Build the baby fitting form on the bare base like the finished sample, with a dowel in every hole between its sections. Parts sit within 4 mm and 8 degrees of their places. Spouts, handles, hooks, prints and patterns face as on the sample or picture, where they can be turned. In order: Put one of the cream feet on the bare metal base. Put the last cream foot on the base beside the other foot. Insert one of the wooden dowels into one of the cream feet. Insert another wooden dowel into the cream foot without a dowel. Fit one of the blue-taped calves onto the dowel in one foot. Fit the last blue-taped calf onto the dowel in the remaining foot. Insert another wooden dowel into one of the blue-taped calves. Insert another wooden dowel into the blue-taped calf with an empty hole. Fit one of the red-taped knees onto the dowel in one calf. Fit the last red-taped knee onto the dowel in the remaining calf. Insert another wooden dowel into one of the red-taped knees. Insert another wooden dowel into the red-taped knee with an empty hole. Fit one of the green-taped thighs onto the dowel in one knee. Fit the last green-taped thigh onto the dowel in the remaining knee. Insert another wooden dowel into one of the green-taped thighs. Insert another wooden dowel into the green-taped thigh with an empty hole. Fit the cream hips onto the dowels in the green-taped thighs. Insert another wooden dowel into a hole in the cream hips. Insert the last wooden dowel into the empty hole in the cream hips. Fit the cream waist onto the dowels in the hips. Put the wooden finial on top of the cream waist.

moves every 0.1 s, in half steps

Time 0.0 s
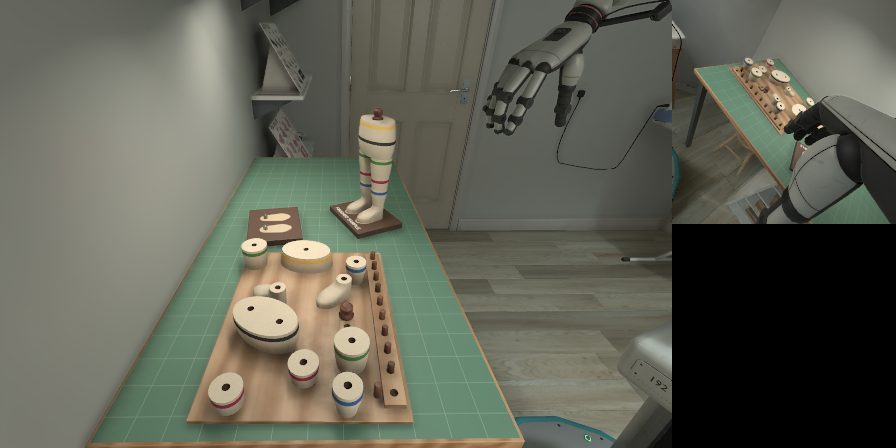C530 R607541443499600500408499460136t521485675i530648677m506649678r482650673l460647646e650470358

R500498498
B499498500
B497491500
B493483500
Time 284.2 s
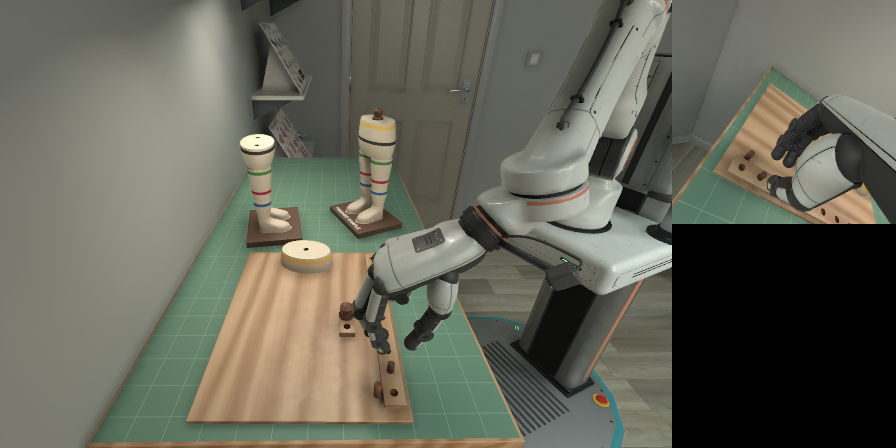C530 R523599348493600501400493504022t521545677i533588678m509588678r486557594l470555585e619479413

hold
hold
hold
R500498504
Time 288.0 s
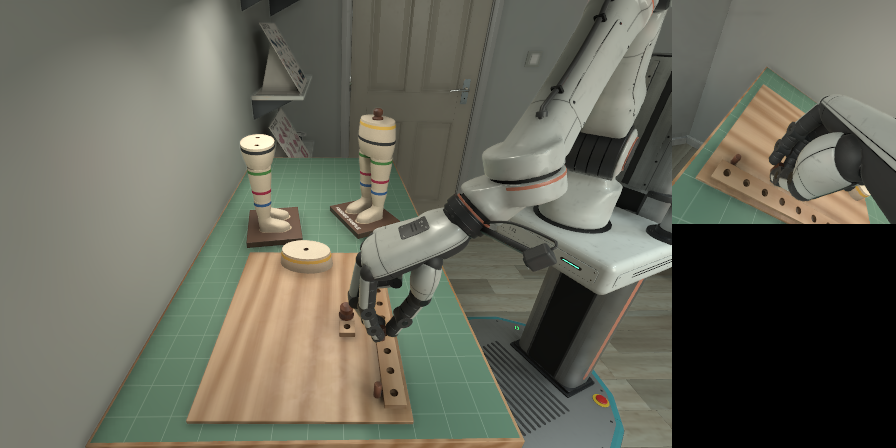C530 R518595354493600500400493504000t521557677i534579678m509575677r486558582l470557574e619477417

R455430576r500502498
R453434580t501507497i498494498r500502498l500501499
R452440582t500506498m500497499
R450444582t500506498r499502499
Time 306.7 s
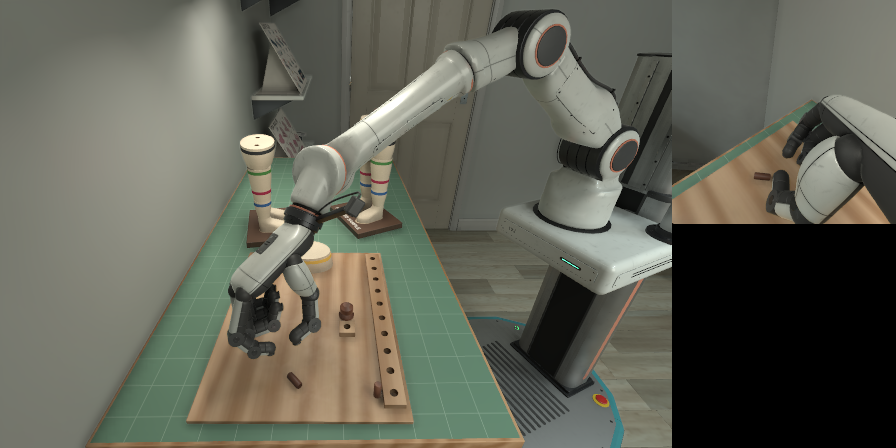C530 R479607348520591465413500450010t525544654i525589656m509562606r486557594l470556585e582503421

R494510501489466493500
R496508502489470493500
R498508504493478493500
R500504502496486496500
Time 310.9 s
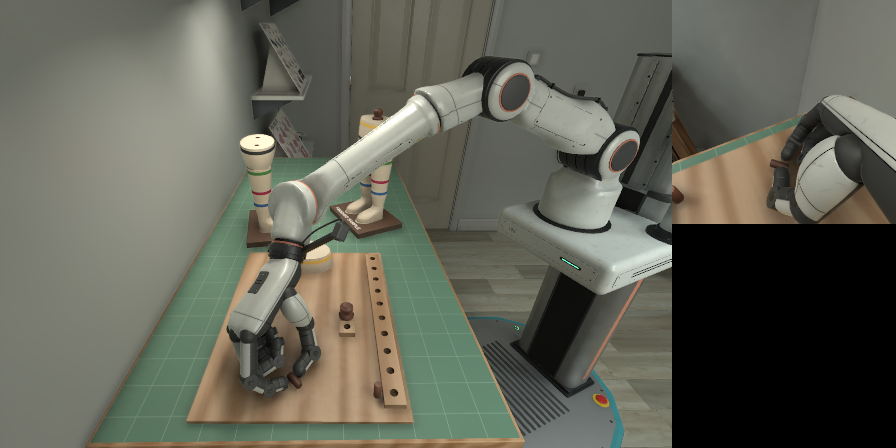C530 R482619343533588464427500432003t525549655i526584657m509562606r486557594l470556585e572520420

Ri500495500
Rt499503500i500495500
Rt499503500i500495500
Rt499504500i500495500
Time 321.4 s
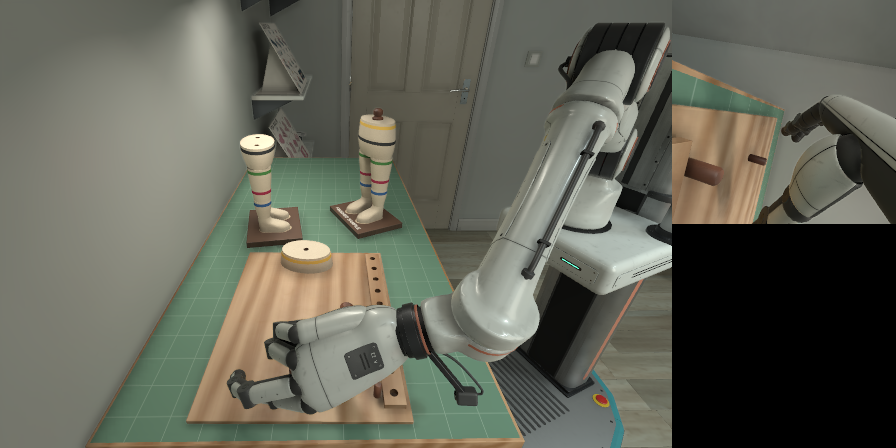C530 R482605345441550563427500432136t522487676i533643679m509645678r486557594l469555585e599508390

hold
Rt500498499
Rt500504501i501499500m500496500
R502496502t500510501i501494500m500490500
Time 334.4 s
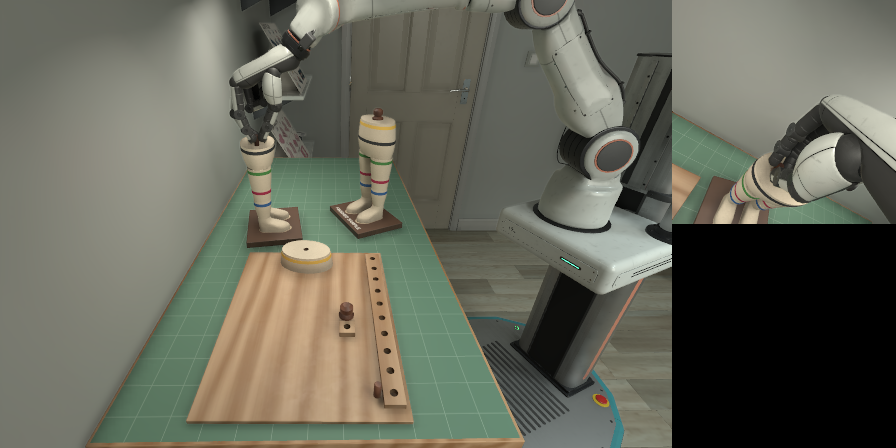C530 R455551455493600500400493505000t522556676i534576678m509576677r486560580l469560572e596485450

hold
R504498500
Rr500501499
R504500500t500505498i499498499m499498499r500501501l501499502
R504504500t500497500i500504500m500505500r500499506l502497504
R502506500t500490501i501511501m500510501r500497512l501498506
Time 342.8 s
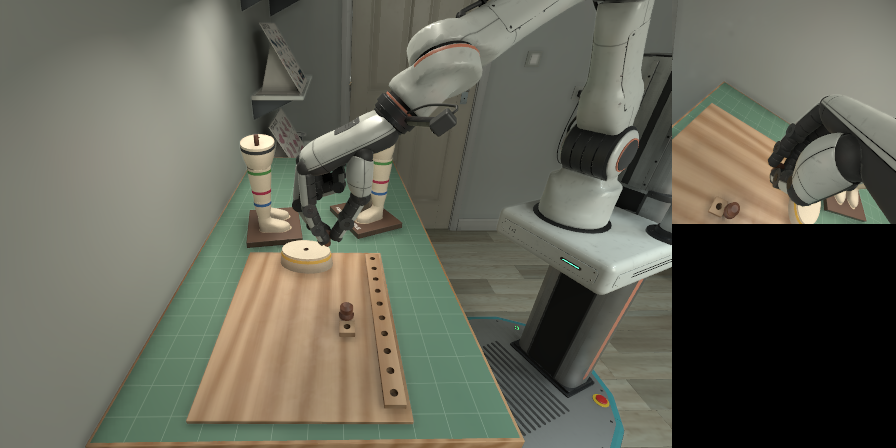C530 R496568379494600499400494504000t522555675i534575678m508574677r486560580l469559572e619474429

R460446589
R460448589
R458446593502502502500
R458450591
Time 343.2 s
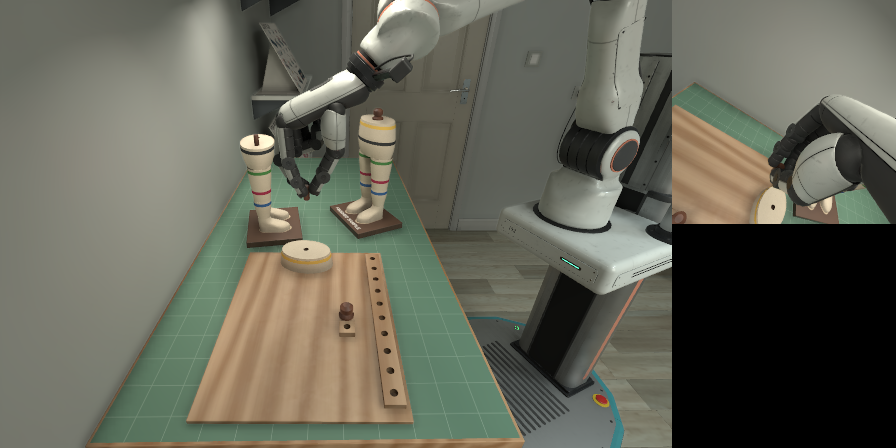C530 R486557399494600500400494504000t522555675i534575678m508574677r486560580l469559572e619473435

R458452591
R458456591
R458458593
R457460595
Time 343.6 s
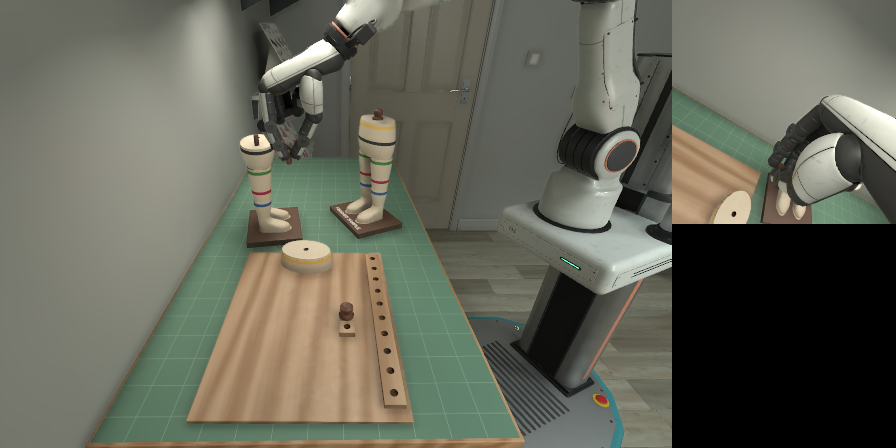C530 R476547419494600500400494504000t522555675i534575678m508574677r486560580l469559572e616473440

R457460597
R457464595
R455468598502502500500
R455474596
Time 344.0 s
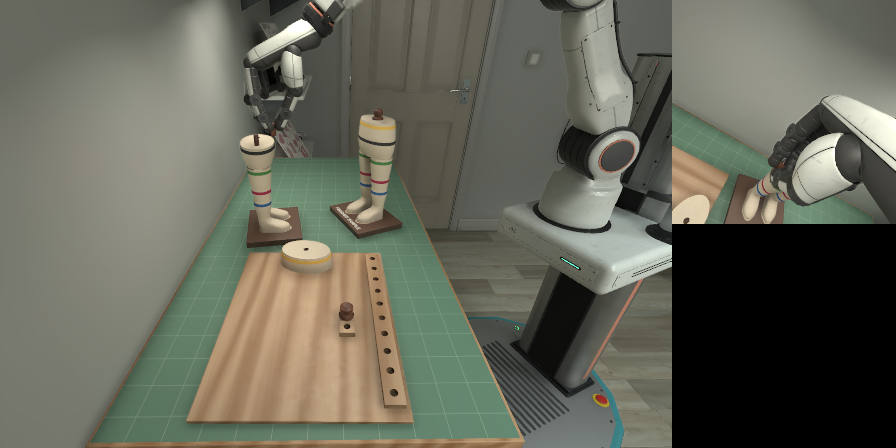C530 R466540440494600500400494505000t522555675i534575678m508574677r486560580l469559572e608477445

R455480596
R455488598
R455498596
R460516589
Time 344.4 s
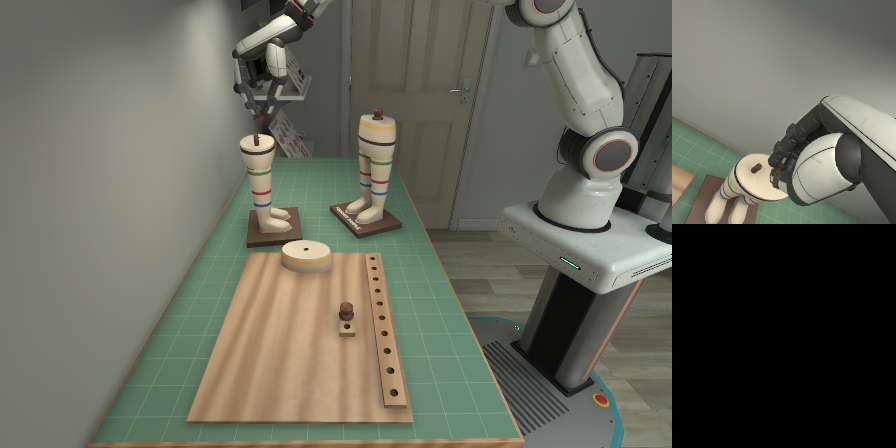C530 R456539462494600500400495505000t522555675i534575678m508574677r486560580l469559572e597484451

R465530579
R475534552
R487530529
R497516510
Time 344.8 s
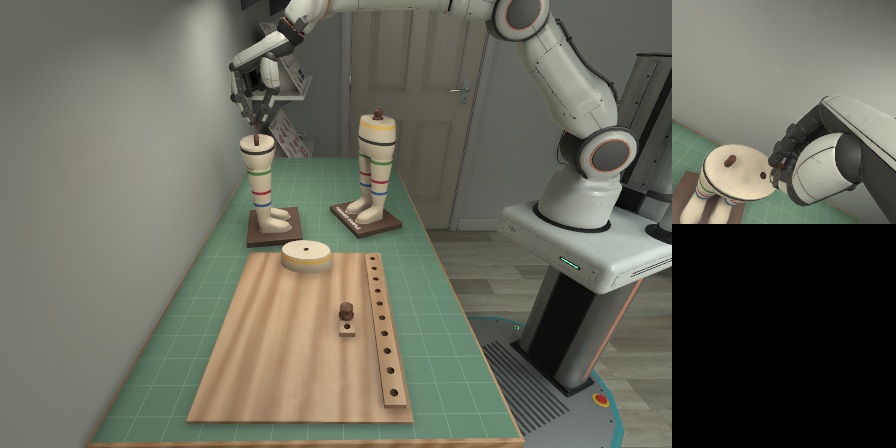C530 R451546472495600500400495505000t522555675i534575678m508574677r486560580l469559572e590490457

hold
hold
hold
hold
hold
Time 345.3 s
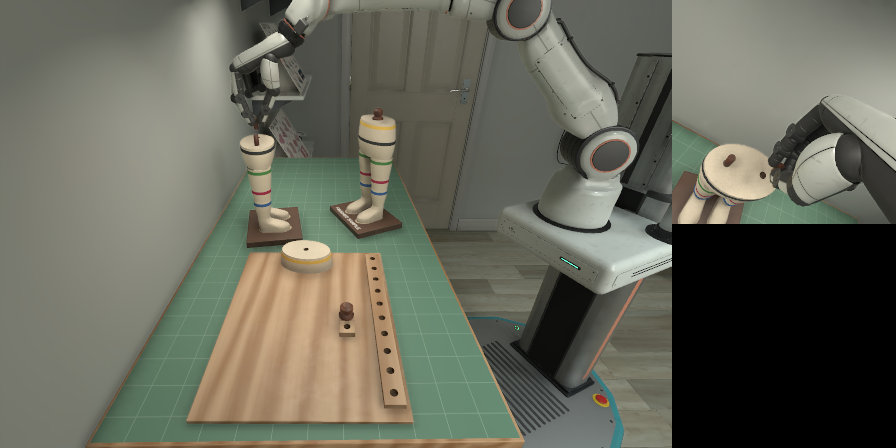C530 R451546472494600500400494505000t522555675i534575678m508574677r486560580l469559572e590490456

R504498496
hold
R504498496
hold
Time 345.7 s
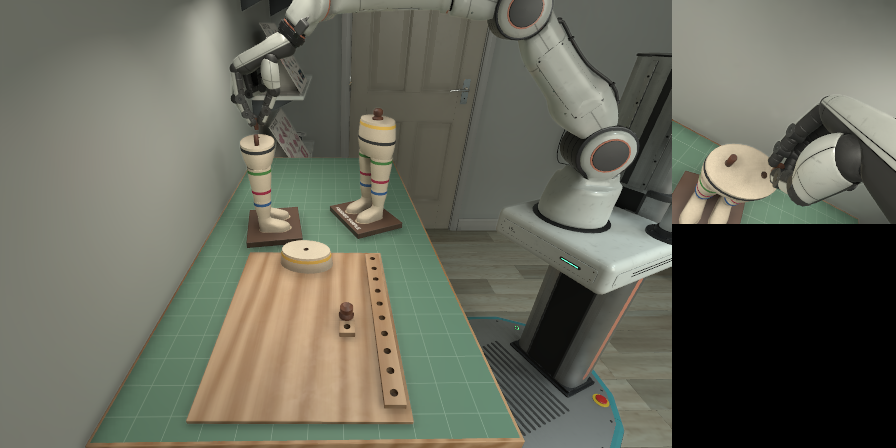C530 R451546472494600500400494505000t522555675i534575678m508574677r486560580l469559572e591489456

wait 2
R502500498
R502504496
R505506494
R505506494
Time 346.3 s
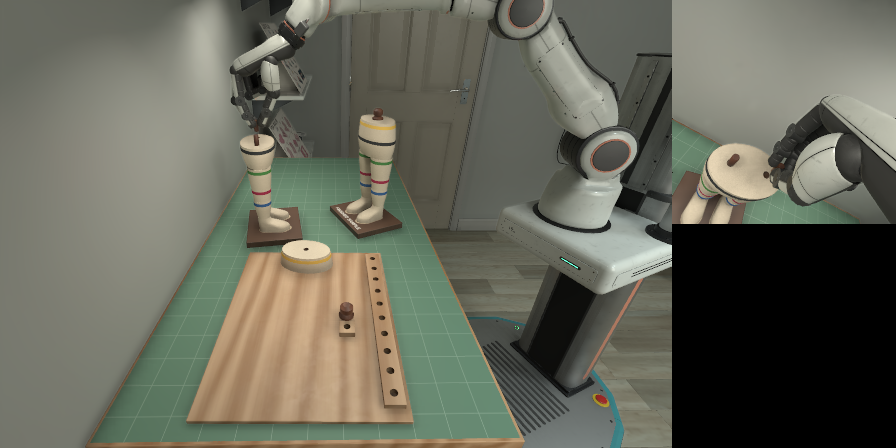C530 R451548471494600500400494505000t522555675i534575678m508574677r486560580l469559572e591489456

R505508494
R504510496
R502508498
R502508498
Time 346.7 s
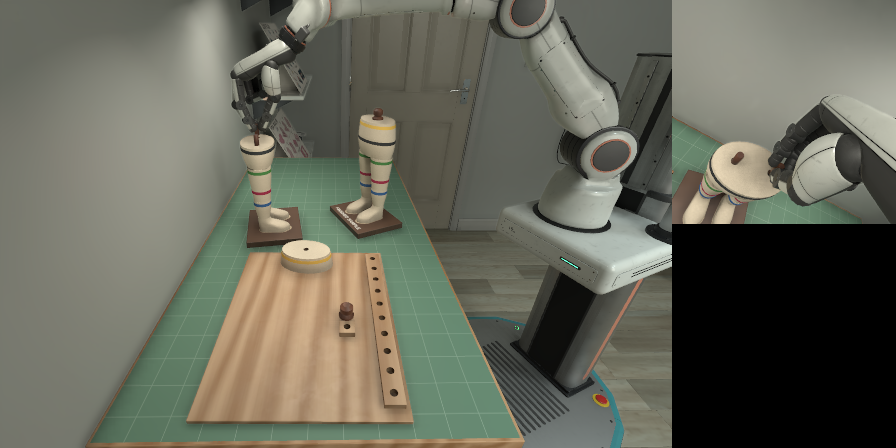C530 R452550470494600500400494505000t522555675i534575678m508574677r486560580l469559572e591489456

R504510498
R504510498
R504506500
R504502500
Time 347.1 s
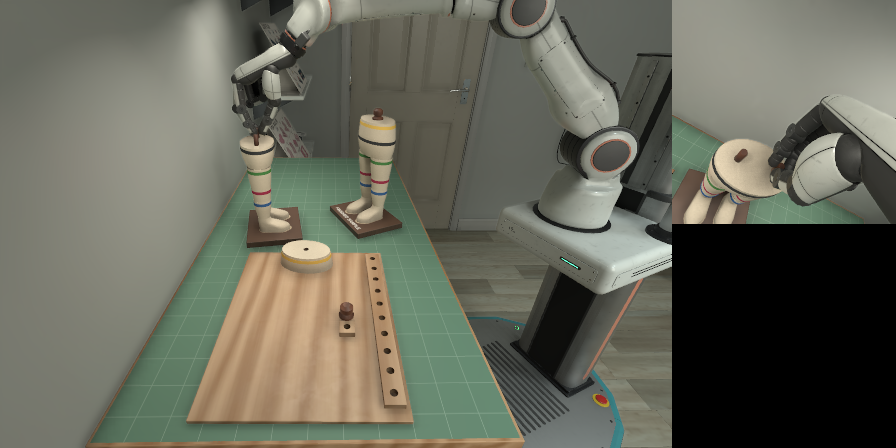C530 R452552470494600500400494505000t522555675i534575678m508574677r486560580l469559572e591489456

hold
hold
Ri498496499r499501500
R502504498t500501500i499501500m501503500r500499502l501499502
Rt500493501i501509500m501511501r500498508l501498507
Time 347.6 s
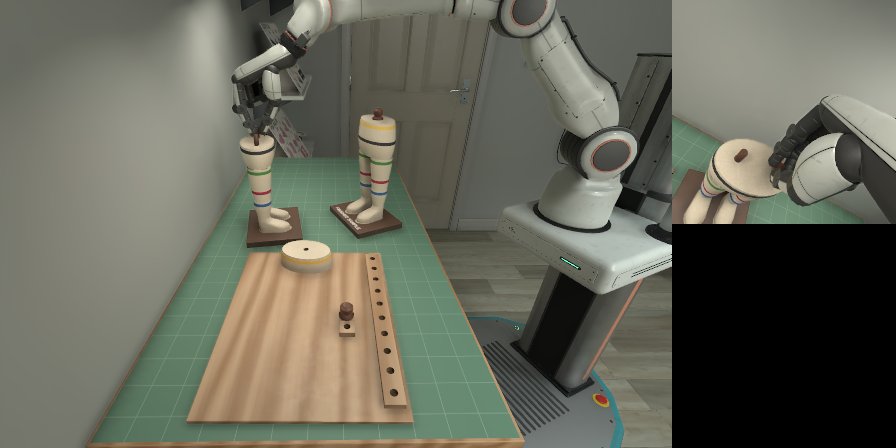C530 R452552470493600500400493505000t522555675i533575678m508575677r486560580l469559573e591488456

R502502500t500488501i501514500m501514501r501495509l502496508
R504498500t500488501i501511499m500514501r500498510l501498509
R504492500i499508501m500507501
R504486500i499503500r499501504l500500503
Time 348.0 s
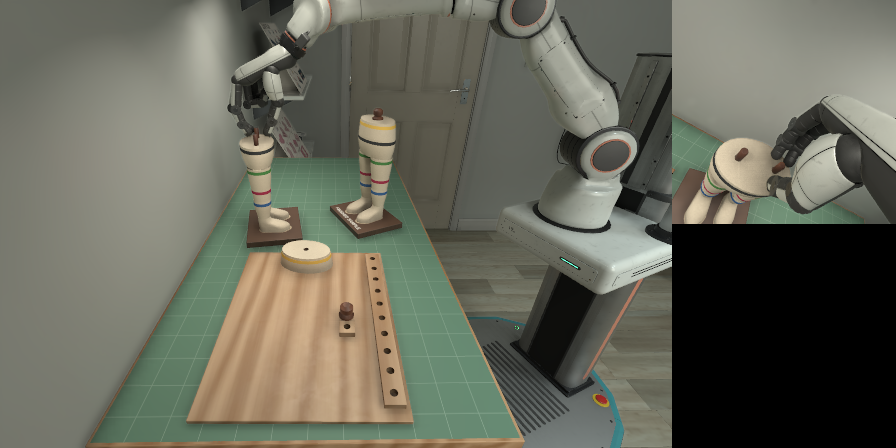C530 R452552470494600500400494505025t522543676i534589678m509590678r486557592l470556583e591489456

R502480500l500500502
R502470500
R504462498r500500501
R504466498
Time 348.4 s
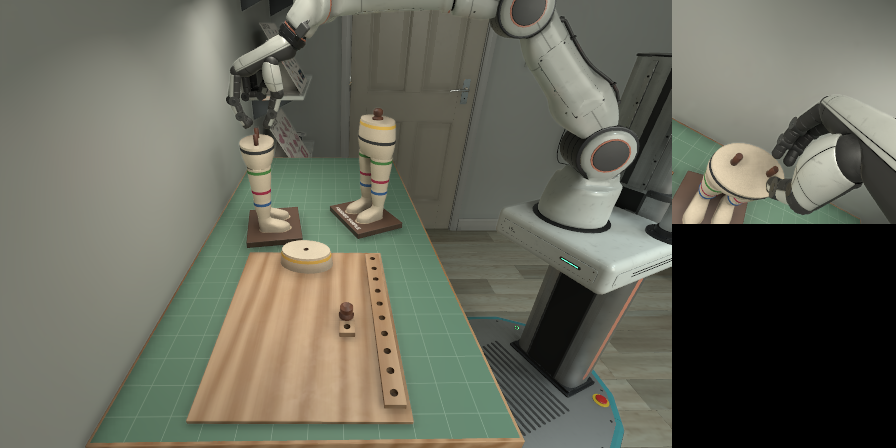C530 R452547470494600500400494505027t522542676i534590678m509591678r486557593l470556585e591489456

R502472498
R502486500
hold
hold
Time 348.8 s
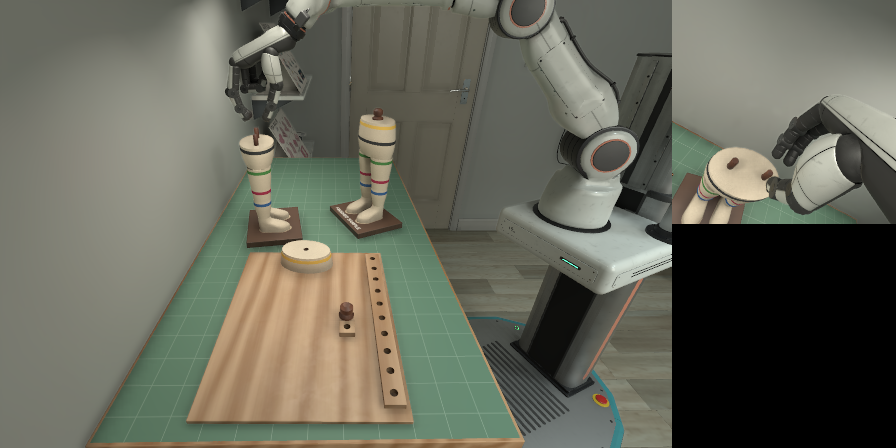C530 R452543470494600500400494505027t522542676i534590678m509591678r486557594l470556585e591489456

hold
R503498488500494500500t500497500i500504500m500503499
R504496476500486500500t500491500i500509500m500509499
R508498461500476500500t500486500i500514500m500514500
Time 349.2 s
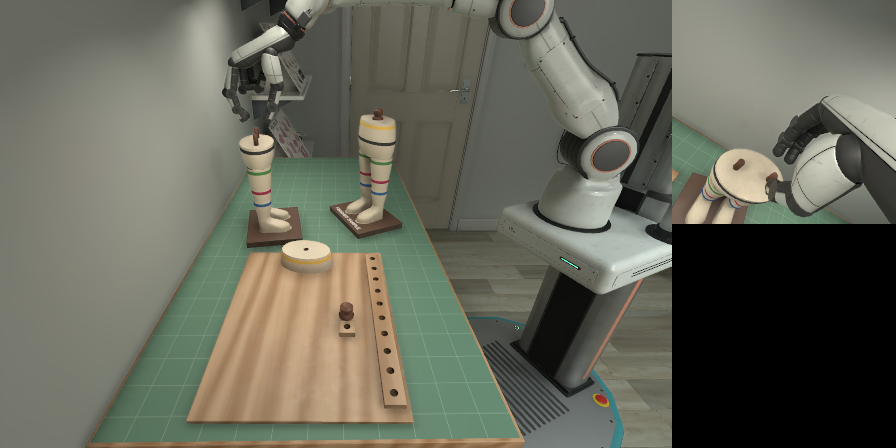C530 R452543467494600500400494498038t522537676i534596678m509596677r486557594l470556585e591489455

R511500447500468500500t500483500i500516500m500517500
R516508435500464500500t500483500i500517500m500517500
R521516428500464498500t500482500i500517500m500517500
R525524426498466498500t500487500i500513500m500512500
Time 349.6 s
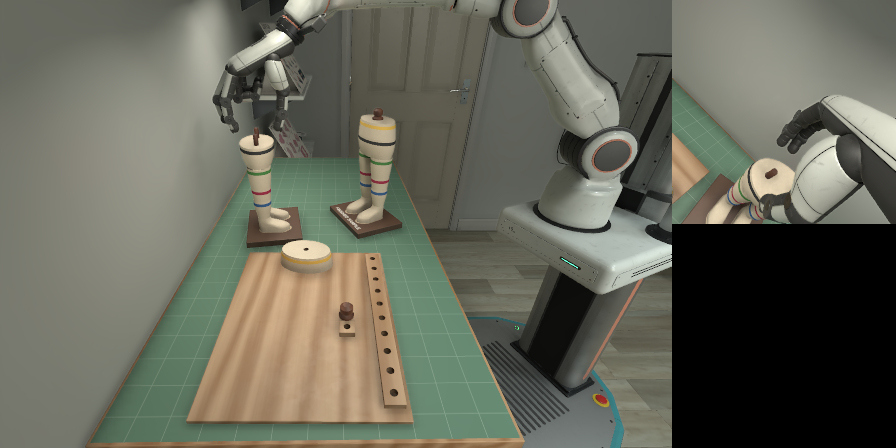C530 R455546452495600499404495471082t522515677i534618678m509618678r486557594l470556585e591488454

R527530428498466500500m500507500
R530538434500464500500
R532544439500464498500
R531550443498466498500
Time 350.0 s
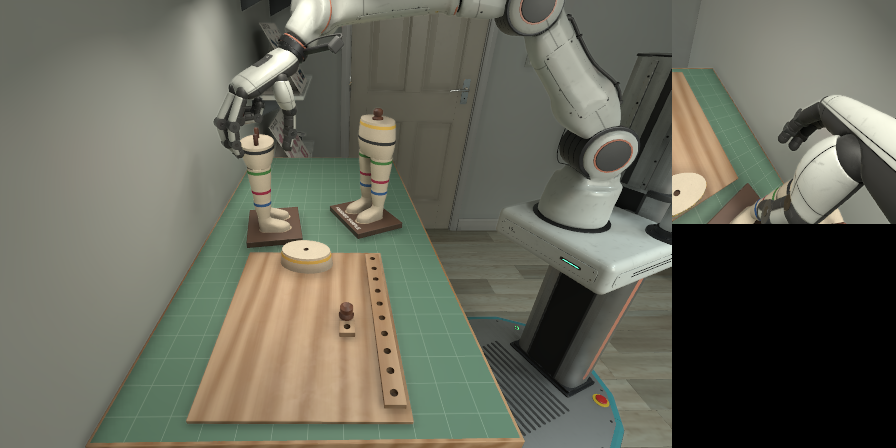C530 R461555438495600498416495446090t522511677i534622678m509622678r486557594l470556585e592487451

R533554449498466498500
R534558455498466498500
R536562457498464498500
R535566463500464498500
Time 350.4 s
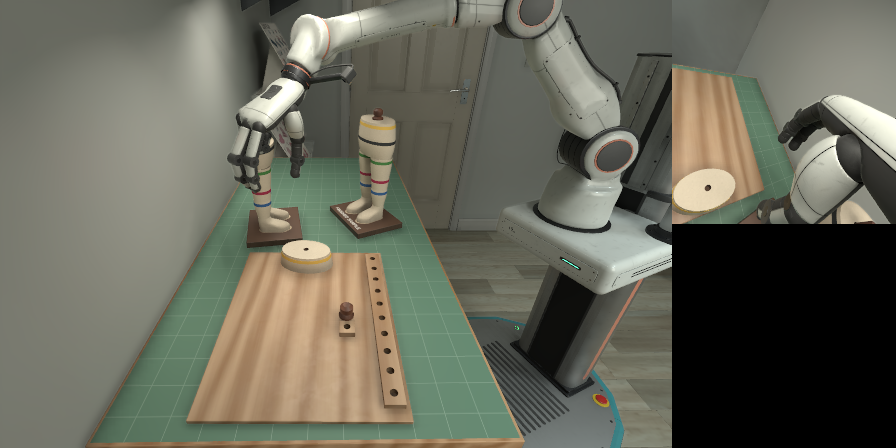C530 R468568428497600497433496426090t522511677i534622678m509622678r486557594l470556585e591489450

R535564469500466498500
R537570473500466498500
R536570479500466498500
R535570485500466498500
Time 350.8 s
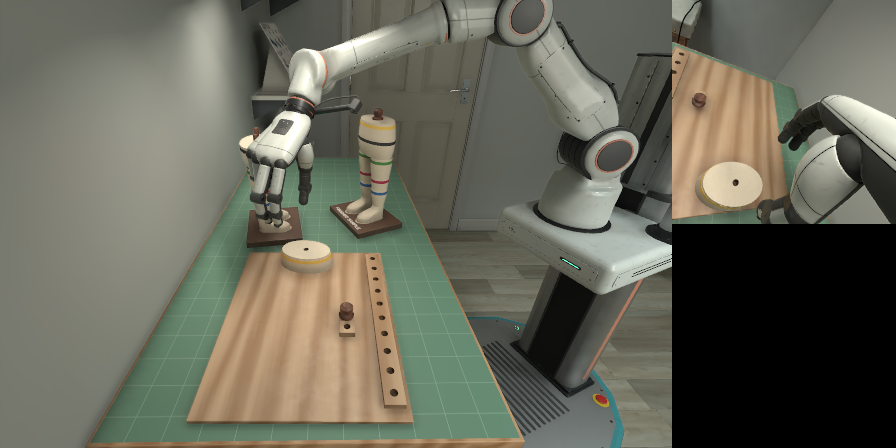C530 R475584422498600497455497411090t522511677i534622678m509622678r486557594l470556585e587492449

R533568489500466498500
R531564493500466498500
R524554496500468498500
R518538502500476498500
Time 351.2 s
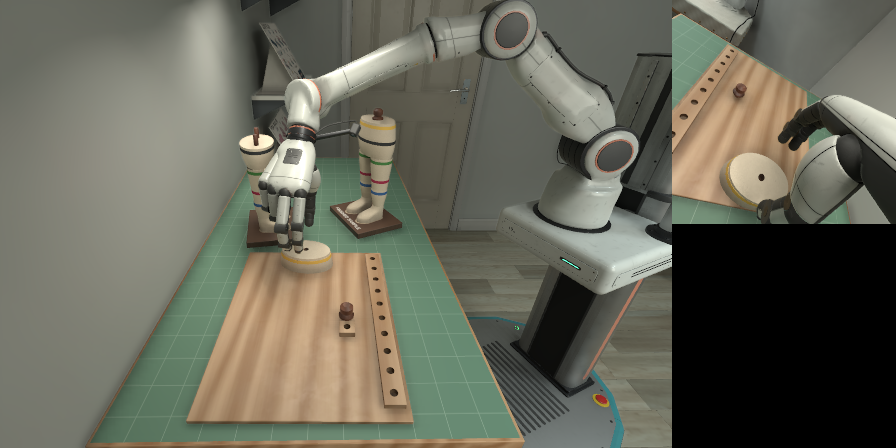C530 R481597420499600497479497402090t522511677i534622678m509622678r486557594l470556585e581498449

R514524501498486498500
R508510501498492500500
R504502500500498500500
hold
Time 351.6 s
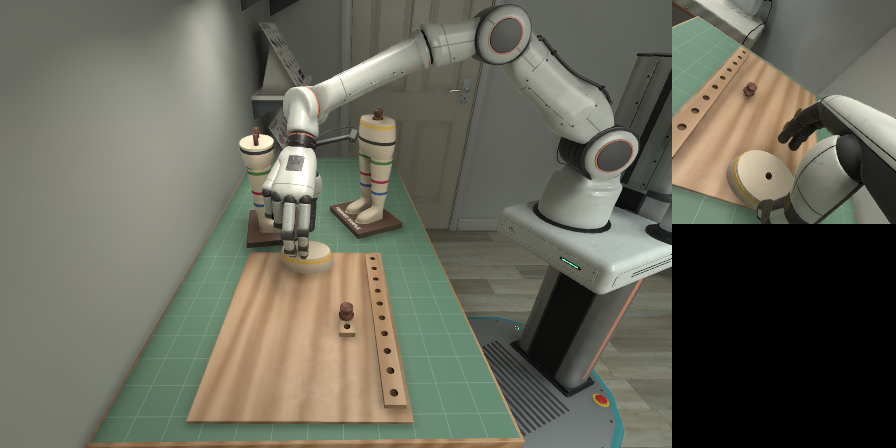C530 R482600420499600497484497401090t522511677i534622678m509622678r486557594l470556585e580500450

hold
hold
hold
R502498502
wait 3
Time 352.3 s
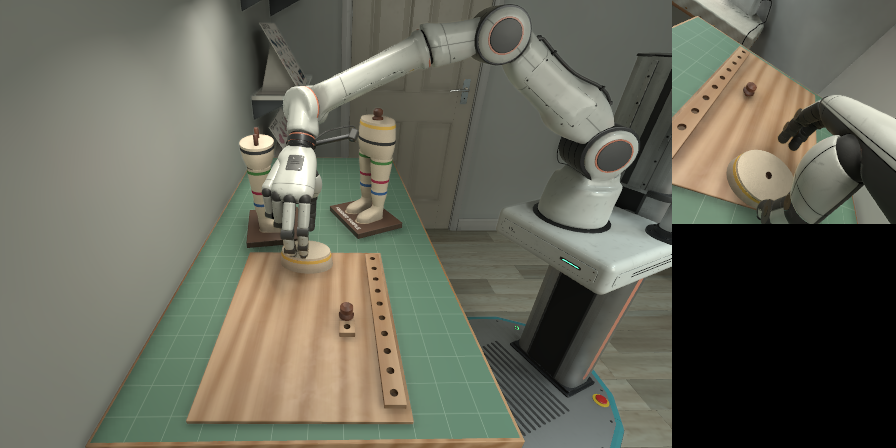C530 R482599421499600497484497401090t522511677i534622678m509622678r486557594l470556585e580500450

R502510502
R502522502
R504536502
R504542500
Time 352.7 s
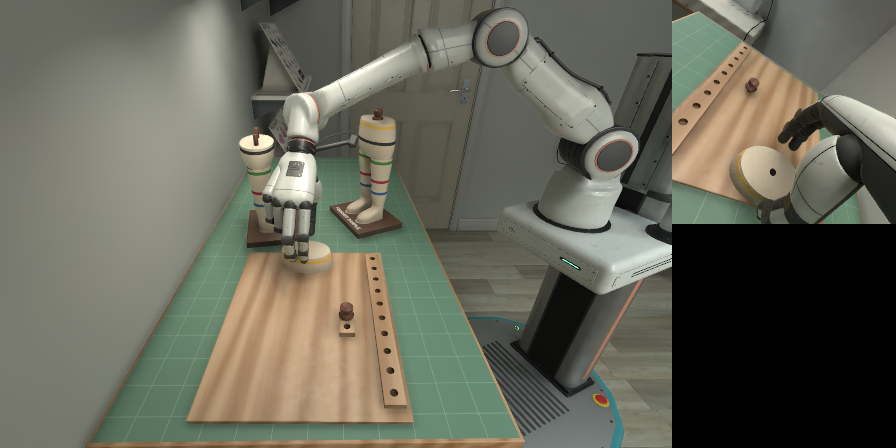C530 R482604421499600497484497401090t522511677i534622678m509622678r486557594l470556585e578502450

R502538500
R502524500
R502510500
R502502500
